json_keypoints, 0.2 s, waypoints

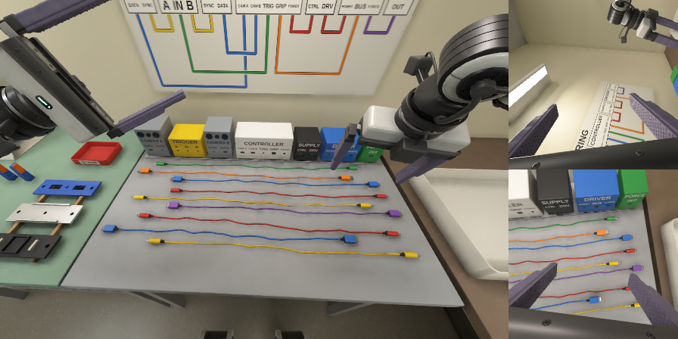R 431 -251 183, 29 -9 -95, -29 -96 0, 128. L 464 154 408, 40 -87 28, -11 -35 -93, 128. Base. Head 0 48. Camera 149 0 497, 67 0 -74, 0 -100 0
{"right": {"points": [396.1, -240.4, 297.3, 452.6, -180.6, 182.8, 410.1, -322.4, 183.4]}, "left": {"points": [415.7, 258.6, 374.6, 456.1, 128.4, 338.6, 472.4, 179.5, 476.6]}, "base": [0.0, 0.0, 0.000], "head": [0.001, 0.837]}

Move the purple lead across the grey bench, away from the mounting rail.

{"right": {"points": [396.2, -240.5, 297.1, 452.7, -180.7, 182.7, 410.1, -322.4, 183.3]}, "left": {"points": [407.8, 250.2, 354.2, 455.4, 129.3, 299.6, 429.8, 144.3, 444.6]}, "base": [-0.1, 0.0, 0.000], "head": [0.002, 0.837]}
